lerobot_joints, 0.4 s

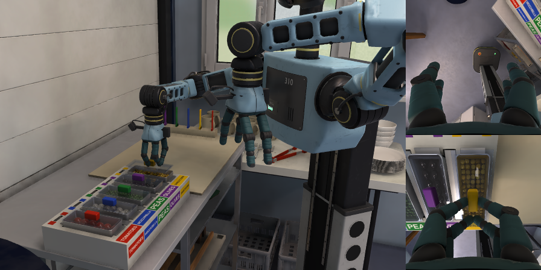R joints 47 63 -53 117 -108 96 -3, 416 -267 128, 0 0 -100, -65 -76 0, 11, tips 18 -14 131, 19 13 131, -19 6 128, -19 -6 128. L joints -11 131 33 127 -48 79 -41, 347 221 338, 0 0 -100, 0 -100 0, 112, tips 19 66 131, 19 -66 131, -19 -66 131, -19 66 131. Torso joints 785. Base. Camera 703 899 619, -34 -88 -32, -93 36 1
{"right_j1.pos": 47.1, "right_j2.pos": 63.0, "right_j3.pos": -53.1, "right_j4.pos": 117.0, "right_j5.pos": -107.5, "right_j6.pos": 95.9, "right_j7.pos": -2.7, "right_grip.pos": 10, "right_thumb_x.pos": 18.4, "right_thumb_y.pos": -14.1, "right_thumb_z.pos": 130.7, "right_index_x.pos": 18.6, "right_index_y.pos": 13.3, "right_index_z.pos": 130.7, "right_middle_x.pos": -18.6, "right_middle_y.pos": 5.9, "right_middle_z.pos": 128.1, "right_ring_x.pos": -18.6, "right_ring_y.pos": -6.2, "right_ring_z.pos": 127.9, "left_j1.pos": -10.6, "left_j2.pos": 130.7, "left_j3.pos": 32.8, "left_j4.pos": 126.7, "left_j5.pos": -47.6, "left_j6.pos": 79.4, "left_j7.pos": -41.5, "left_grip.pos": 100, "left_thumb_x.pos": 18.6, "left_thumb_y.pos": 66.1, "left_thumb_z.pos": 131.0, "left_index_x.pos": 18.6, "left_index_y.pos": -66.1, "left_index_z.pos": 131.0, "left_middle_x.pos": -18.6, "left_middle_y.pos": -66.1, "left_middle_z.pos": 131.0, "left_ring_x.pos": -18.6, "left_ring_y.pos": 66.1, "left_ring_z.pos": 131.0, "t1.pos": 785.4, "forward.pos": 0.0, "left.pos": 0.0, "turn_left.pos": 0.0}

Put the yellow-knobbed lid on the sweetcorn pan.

{"right_j1.pos": 45.9, "right_j2.pos": 63.0, "right_j3.pos": -53.9, "right_j4.pos": 116.5, "right_j5.pos": -108.8, "right_j6.pos": 94.2, "right_j7.pos": -3.0, "right_grip.pos": 0, "right_thumb_x.pos": 18.4, "right_thumb_y.pos": -4.7, "right_thumb_z.pos": 127.4, "right_index_x.pos": 18.6, "right_index_y.pos": -1.8, "right_index_z.pos": 123.8, "right_middle_x.pos": -18.6, "right_middle_y.pos": -0.2, "right_middle_z.pos": 125.1, "right_ring_x.pos": -18.6, "right_ring_y.pos": 0.1, "right_ring_z.pos": 125.0, "left_j1.pos": -10.6, "left_j2.pos": 130.7, "left_j3.pos": 32.8, "left_j4.pos": 126.7, "left_j5.pos": -47.6, "left_j6.pos": 79.4, "left_j7.pos": -41.5, "left_grip.pos": 100, "left_thumb_x.pos": 18.6, "left_thumb_y.pos": 66.1, "left_thumb_z.pos": 131.0, "left_index_x.pos": 18.6, "left_index_y.pos": -66.1, "left_index_z.pos": 131.0, "left_middle_x.pos": -18.6, "left_middle_y.pos": -66.1, "left_middle_z.pos": 131.0, "left_ring_x.pos": -18.6, "left_ring_y.pos": 66.1, "left_ring_z.pos": 131.0, "t1.pos": 785.4, "forward.pos": -0.1, "left.pos": 0.0, "turn_left.pos": 0.0}
